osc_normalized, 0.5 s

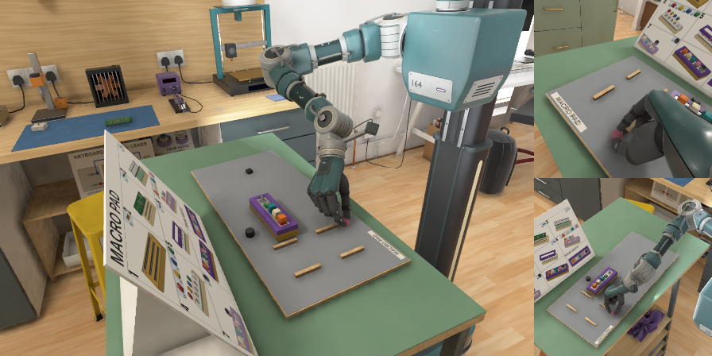R 435 121 29, -17 36 -92, 90 43 0, 3, tips 15 33 124, 16 58 125, 6 44 67, -9 40 60, -21 40 54. Base. Camera 846 636 501, -36 -80 -49, -90 44 -6

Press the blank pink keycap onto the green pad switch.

[0.200, -0.200, 0.308, 0.004, 0.001, -0.183, 1.00, 0.000, 0.000, 0.000, 0.000, 0.000, 0.000, 0.001, 0.001, -0.020, -0.005, 0.008, -0.016, -0.003, 0.008, -0.008, 0.000, 0.000, 0.000]
